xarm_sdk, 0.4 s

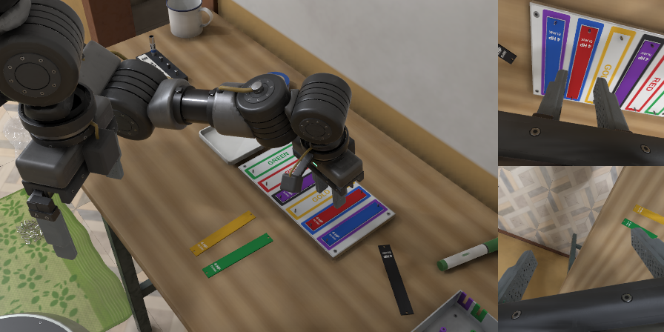R 457 8 274, 0 0 -100, 0 100 0, 110. L 709 281 70, 13 17 -98, -79 62 0, 32. Camera 734 -327 746, -18 67 -72, 97 26 0
right.set_servo_cartesian([457.3, 7.8, 274.2, -179.9, 0.0, 179.9])
right.set_gripper_position(850)
left.set_servo_cartesian([709.1, 280.6, 69.9, 179.9, 12.6, -128.2])
left.set_gripper_position(245)

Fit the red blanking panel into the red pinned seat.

right.set_servo_cartesian([457.0, 8.2, 274.4, -180.0, 0.0, 179.9])
left.set_servo_cartesian([708.1, 278.6, 67.4, 180.1, 11.7, -128.1])
